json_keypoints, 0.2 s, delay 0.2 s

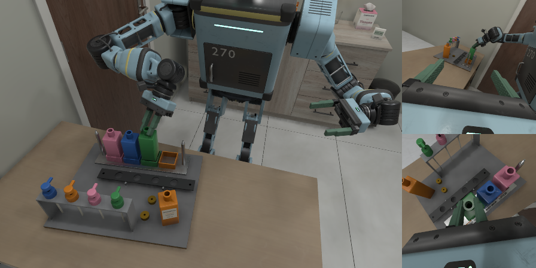R 480 -212 972, 59 -22 -78, -35 -94 1, 22. L 331 323 1052, 38 -92 -7, -92 -39 8, 110. Base. Camera 1041 139 1560, -70 -20 -69, -30 95 3
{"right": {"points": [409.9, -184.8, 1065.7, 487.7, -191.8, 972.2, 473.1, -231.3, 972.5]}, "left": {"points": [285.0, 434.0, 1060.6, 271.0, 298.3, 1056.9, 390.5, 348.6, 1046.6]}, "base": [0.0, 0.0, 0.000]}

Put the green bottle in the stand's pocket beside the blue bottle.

{"right": {"points": [410.3, -184.4, 1054.9, 486.7, -195.6, 961.6, 475.3, -226.5, 961.7]}, "left": {"points": [285.0, 434.2, 1060.4, 271.1, 298.5, 1056.8, 390.5, 348.8, 1046.4]}, "base": [-0.1, -0.2, 0.000]}
